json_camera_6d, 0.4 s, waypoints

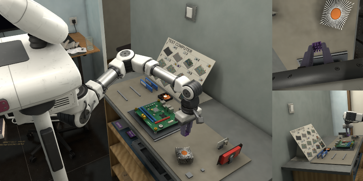R 224 185 1058, 1 83 55, -84 30 -44, 23. Base. Camera 827, 0 -84 -55
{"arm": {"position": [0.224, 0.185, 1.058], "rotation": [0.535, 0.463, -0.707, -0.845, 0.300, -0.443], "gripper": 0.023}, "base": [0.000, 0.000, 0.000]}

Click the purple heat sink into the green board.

{"arm": {"position": [0.168, 0.124, 1.159], "rotation": [0.524, 0.473, -0.709, -0.852, 0.293, -0.434], "gripper": 0.000}, "base": [0.000, 0.000, 0.000]}
